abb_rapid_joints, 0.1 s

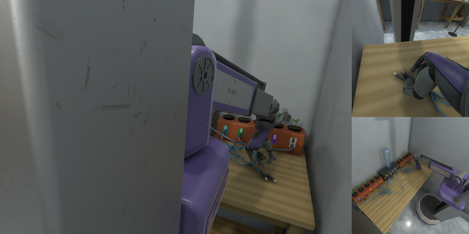R joints 16 75 184 -8 -110 -146, 539 -205 38, -17 -44 -88, -76 63 -17, 6, tips 17 30 104, 18 66 105, 6 36 87, -9 31 79, -18 32 70. Torso joints 705. Base. Camera -294 -174 444, 89 35 -30, 38 -92 5
MoveAbsJ [16.2,74.5,184.5,-8.1,-109.6,-145.7], vmax, fine, tool0;
g_MoveTo 6.4;
Set_thumb [17.3,29.6,104.5];
Set_index [17.7,65.8,105.2];
Set_middle [6.5,36.4,86.7];
Set_ring [-8.6,31.2,78.6];
Set_little [-17.9,32.2,70.0];
Set_torso [705.5];
Set_base [0.0,0.0,0.0];

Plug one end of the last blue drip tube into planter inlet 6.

MoveAbsJ [18.9,73.3,193.9,-5.7,-110.2,-143.3], vmax, fine, tool0;
g_MoveTo 1.2;
Set_thumb [17.3,33.5,103.4];
Set_index [18.6,62.1,104.1];
Set_middle [6.4,36.5,86.9];
Set_ring [-8.6,31.0,78.0];
Set_little [-17.7,32.5,70.7];
